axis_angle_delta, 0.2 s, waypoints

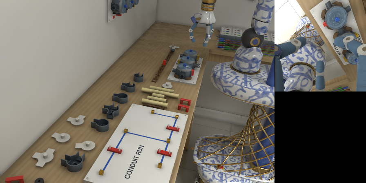R 304 175 209, 0 1 -100, 45 -89 -1, 59, tips 0 -38 147, 33 19 147, -32 19 146. Base. Camera 241 1546 655, 23 -84 -49, -96 -29 5

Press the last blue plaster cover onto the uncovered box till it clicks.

position: -0.4 0.1 0.3; rotation: -0.30 0.95 0.02 0.5; gripper: 6.0; thumb: 0.0 0.0 0.0; index: -0.1 0.0 0.0; middle: 0.0 0.0 0.0
base: 0.0 0.0 0.0
